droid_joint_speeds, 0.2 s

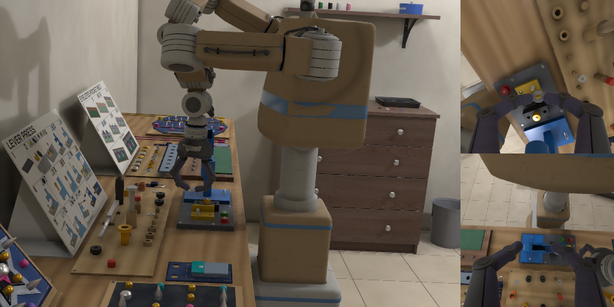R joints 118 1 -111 92 -69 58 90, 256 -81 280, -51 -2 -86, -1 100 -1, 47, tips 0 -32 146, 0 32 146. L joints 93 1 -112 107 -69 -5 -6, 290 82 88, 1 1 -100, 93 -36 1, 15, tips 0 18 130, 0 -14 130. Torso joints 603. Base. Camera 237 1543 562, -3 -97 -24, -100 1 5

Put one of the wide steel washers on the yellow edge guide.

[0.00, 0.00, 0.00, 0.00, 0.00, 0.00, 0.00, 0.62, 0.000, 0.000, 0.000, 0.000, 0.000, 0.000, -0.31, -0.14, -0.11, -0.14, 0.06, -0.27, 0.36, 1.00, 0.000, 0.000, 0.000, 0.000, 0.000, 0.000, 0.000, 0.000, 0.000, 0.00]
